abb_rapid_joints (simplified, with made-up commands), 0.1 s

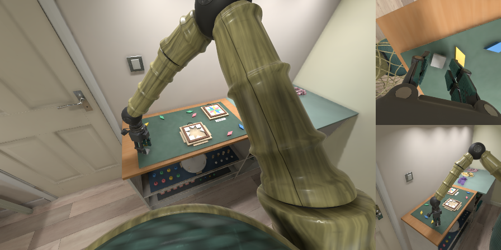R joints 130 -7 43 106 -46 -40 5, 603 172 62, 0 0 -100, 92 -38 0, 46. Torso joints 587. Base. Camera 132 -12 641, 73 -10 -68, -14 -99 0
MoveAbsJ [129.9,-6.8,42.7,105.6,-45.9,-40.0,5.4], v10, fine, tool0;
g_MoveTo 46.3;
Set_torso [587.4];
Set_base [0.0,0.0,0.0];

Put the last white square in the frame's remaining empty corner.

MoveAbsJ [129.4,-7.3,42.0,105.6,-46.2,-39.1,5.5], v40, fine, tool0;
